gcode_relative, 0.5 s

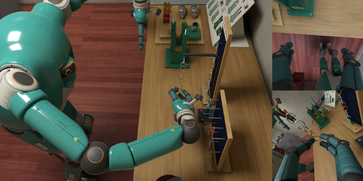R 592 -68 157, -7 96 -27, 77 -12 -62, 13, tips 0 -16 146, 12 15 147, -12 13 147. L 434 200 229, 0 0 -100, 0 -100 0, 126, tips 0 75 145, 12 -74 147, -12 -74 147. Base. Camera 514 -759 940, -9 66 -74, 100 7 -6

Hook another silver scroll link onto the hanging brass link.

T1 G91 G1 X2.6 Y-0.1 Z-9.2 A0.0 B0.0 C0.0 S10.7
